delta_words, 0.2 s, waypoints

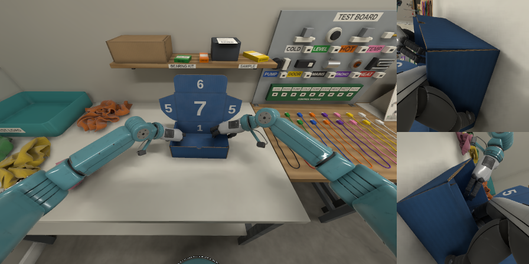R 107 444 433, -14 90 41, -99 -17 3, 42, tips 15 20 124, 21 78 125, 4 76 125. L -110 462 445, -6 74 66, -100 -8 -1, 4, tips 15 -39 123, 21 -57 124, 5 -58 124. Base. Head 0 44. Camera 1287, 0 69 72, 100 0 0

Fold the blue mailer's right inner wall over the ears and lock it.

R right 4 down 10 away 3 tipaway 1 tipright 3 close 9t500506499i500495499m500497500 L left 2 down 11 near 1 tipaway 0 close 4t503476489i499513495m500507497 B500500500 E500500
